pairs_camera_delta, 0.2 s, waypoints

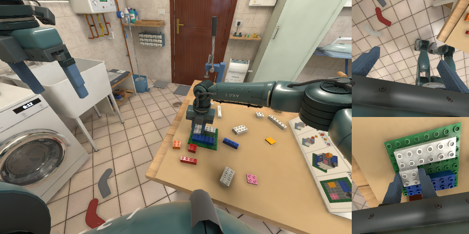R 101 61 598, 0 75 66, 96 19 -22, 30. L -274 -64 303, 0 75 66, 99 11 -12, 110. Base. Camera 489, 0 -75 -66

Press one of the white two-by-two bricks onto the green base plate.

R: position x=+0 y=+3 z=+3 grip=-30 | base forward=+0 left=+0 turn_left=+0.0
